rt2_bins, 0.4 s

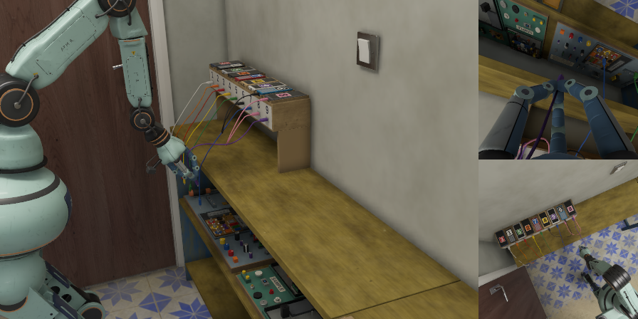R 451 54 786, 53 -7 -85, 22 97 5, 0, tips 0 -8 147, 6 2 147, -8 5 148. Base. Camera -28 -1444 1460, 37 85 -37, 91 -41 -5

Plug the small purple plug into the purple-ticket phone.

0 125 144 178 193 109 49 242 128 128 128 128 128 128 128 128 128 128 128 128
